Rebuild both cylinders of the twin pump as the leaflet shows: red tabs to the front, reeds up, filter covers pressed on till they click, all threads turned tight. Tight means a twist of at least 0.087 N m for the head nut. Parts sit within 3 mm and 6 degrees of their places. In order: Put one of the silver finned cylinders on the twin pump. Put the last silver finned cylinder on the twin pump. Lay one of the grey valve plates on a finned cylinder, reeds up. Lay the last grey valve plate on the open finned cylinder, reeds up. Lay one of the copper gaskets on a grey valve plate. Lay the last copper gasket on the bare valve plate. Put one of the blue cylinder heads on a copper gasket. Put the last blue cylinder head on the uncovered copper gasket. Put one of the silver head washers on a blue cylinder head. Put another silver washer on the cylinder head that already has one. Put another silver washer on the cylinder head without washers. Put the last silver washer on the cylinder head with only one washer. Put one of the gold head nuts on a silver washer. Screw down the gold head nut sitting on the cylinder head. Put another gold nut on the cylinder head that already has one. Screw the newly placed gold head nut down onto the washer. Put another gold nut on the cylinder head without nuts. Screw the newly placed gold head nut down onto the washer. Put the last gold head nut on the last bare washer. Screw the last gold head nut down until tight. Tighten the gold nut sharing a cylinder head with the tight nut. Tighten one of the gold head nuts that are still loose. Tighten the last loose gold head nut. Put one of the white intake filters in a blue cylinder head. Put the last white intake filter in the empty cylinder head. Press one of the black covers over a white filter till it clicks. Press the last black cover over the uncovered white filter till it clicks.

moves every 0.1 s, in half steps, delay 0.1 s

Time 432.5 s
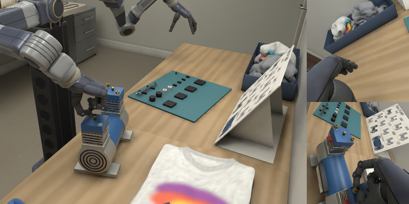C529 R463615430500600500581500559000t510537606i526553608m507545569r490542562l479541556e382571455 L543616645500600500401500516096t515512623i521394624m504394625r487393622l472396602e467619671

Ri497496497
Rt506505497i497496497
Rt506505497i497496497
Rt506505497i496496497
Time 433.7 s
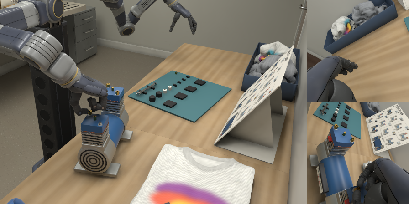C529 R463616430500600500581500559005t519533606i518560608m507545569r490542562l479541556e382572455 L543616645500600500401500516096t515512623i521394624m504394625r487393622l472396602e467619671

Rt491501500i508498500
Rt491502500i508496500
Rt495503500i504496500
Rt500505499i499494499
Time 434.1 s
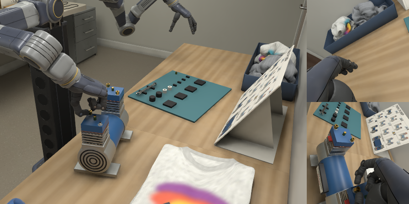C529 R463615430500600500581500559002t509534606i527557608m507545569r490542562l479541556e382572455 L543616645500600500401500516096t515512623i521394624m504394625r487393622l472396602e467619671

Rt504507499i496493498
Rt505507499i496493498
Rt506505499
hold
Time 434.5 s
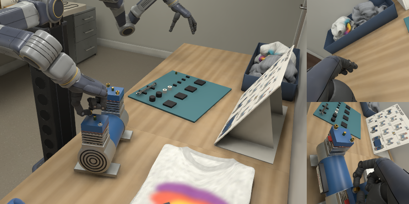C529 R463615430500600500581500559000t510537606i525553608m507545569r490542562l479541556e382571455 L543616645500600500401500516096t515512623i521394624m504394625r487393622l472396602e467619671

Ri496496497
Rt506505497
Rt506505497i496496497
Rt506505497
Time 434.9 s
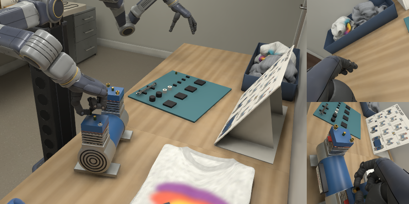C529 R463615430500600500581500559000t513536607i522555609m507545569r490542562l479541556e382571455 L543616645500600500401500516096t515512623i521394624m504394625r487393622l472396602e467619671

Ri498495497
Rt505506497
hold
Rt502499499i498502499
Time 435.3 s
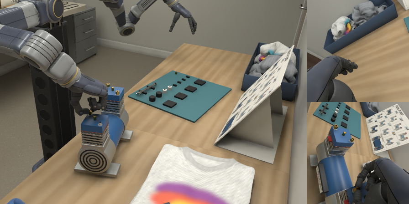C529 R463615430500600500581500559000t517536607i519556609m507545569r490542562l479541556e382571455 L543616645500600500401500516096t515512623i521394624m504394625r487393622l472396602e467619671

Rt502497499i499505499
Rt501497499
Rt496498500i503503500
Rt492500500i507499500
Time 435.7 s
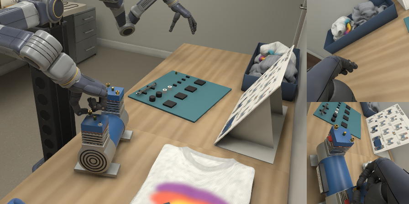C529 R463616430500600500581500559005t518533605i519560608m507545569r490542562l479541556e382572455 L543616645500600500401500516096t515512623i521394624m504394625r487393622l472396602e467619671

Rt490502501i509497500
Rt493503501i506496500
Rt498504500i501495499
Rt503506498i496493498
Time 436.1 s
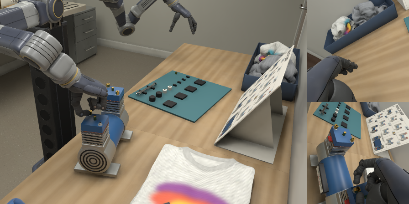C529 R463615430500600500581500559001t508535606i528557608m507545569r490542562l479541556e382572455 L543616645500600500401500516096t515512623i521394624m504394625r487393622l472396602e467619671

Rt505508498i495492498
Rt506505499
Ri498495498
Rt506505497i497496497
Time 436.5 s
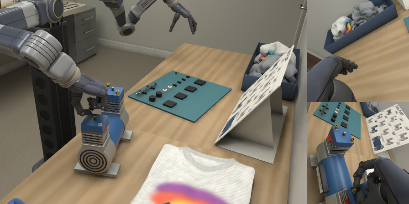C529 R463615430500600500581500559000t510537607i525554609m507545569r490542562l479541556e382571455 L543616645500600500401500516096t515512623i521394624m504394625r487393622l472396602e467619671

Rt506505497
Rt506505497i496496497
Rt505505497
Rt505506497
